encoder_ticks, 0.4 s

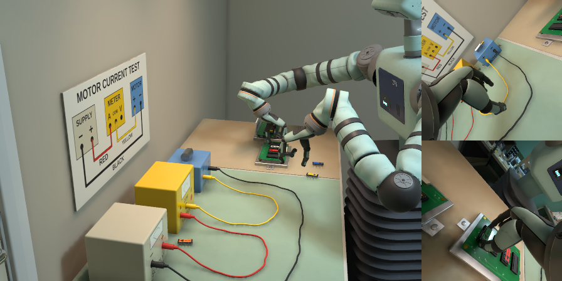R joints 60 54 -51 95 156 -135 -60, 415 -217 38, 0 0 -100, -96 28 0, 20, tips 13 16 105, 13 60 105, 5 38 53. L joints 45 51 -28 137 84 -118 90, 434 153 121, 0 0 -100, -96 29 0, 30, tips 13 -10 105, 13 -69 105, 5 -37 63. Torso joints 203. Base. Camera 704 1331 638, -3 -93 -36, -100 3 0
2731,2664,1470,3128,3819,516,1360,20,13,16,105,13,60,105,5,38,53,2566,2629,1725,3608,3004,701,3074,30,13,-10,105,13,-69,105,5,-37,63,203,0,0,2048

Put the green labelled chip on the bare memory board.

2727,2662,1471,3126,3815,517,1357,5,14,25,103,14,52,104,5,38,53,2566,2628,1725,3607,3004,701,3073,30,13,-10,105,13,-68,105,5,-37,63,203,0,0,2048
